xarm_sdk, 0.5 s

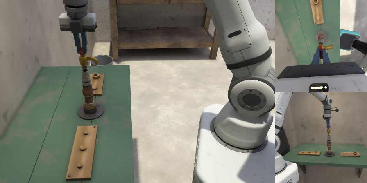R 607 -97 284, 0 0 -100, -96 -27 0, 10. Base. Camera 211 578 647, 22 -78 -58, -96 -28 1
arm.set_servo_cartesian([606.7, -96.9, 283.7, -179.8, -0.1, -74.6])
arm.set_gripper_position(74)
base.move(0.0, 0.0, 0.0)

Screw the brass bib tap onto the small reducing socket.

arm.set_servo_cartesian([606.5, -97.4, 272.2, -179.9, -0.1, -74.6])
arm.set_gripper_position(0)
base.move(0.1, 0.0, 0.0)
